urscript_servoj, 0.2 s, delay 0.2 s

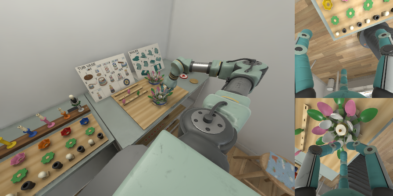R joints 81 103 -91 110 -113 76 -6, 325 -573 129, 26 3 -97, -96 15 -25, 16, tips 0 -17 146, 13 8 146, -14 8 145. L joints 114 43 -100 74 -120 127 -105, 553 333 341, 0 0 -100, 0 -100 0, 142, tips 0 82 147, 71 -41 147, -71 -41 147. Torso joints 376. Base. Head -51 45. Camera 75 -65 614, 45 -55 -70, -77 -63 0
servoj([1.4074, 1.8033, -1.5879, 1.9138, -1.9725, 1.3278, -0.1112]) # right
rq_move(226) # right
set_thumb([0.000, -0.017, 0.146]) # right
set_index([0.013, 0.008, 0.146]) # right
set_middle([-0.014, 0.008, 0.145]) # right
servoj([1.9983, 0.7579, -1.7427, 1.2890, -2.0956, 2.2183, -1.8260]) # left
rq_move(0) # left
set_thumb([0.000, 0.082, 0.147]) # left
set_index([0.071, -0.041, 0.147]) # left
set_middle([-0.071, -0.041, 0.147]) # left
set_torso([0.376])
set_base([0.000, 0.000, 0.0000])
set_head([-0.8865, 0.7768])

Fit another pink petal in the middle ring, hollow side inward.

servoj([1.4016, 1.4593, -1.4600, 1.7257, -2.1140, 1.6042, -0.0586]) # right
rq_move(222) # right
set_index([0.014, 0.008, 0.146]) # right
set_middle([-0.015, 0.009, 0.146]) # right
set_base([0.000, 0.000, 0.0001])
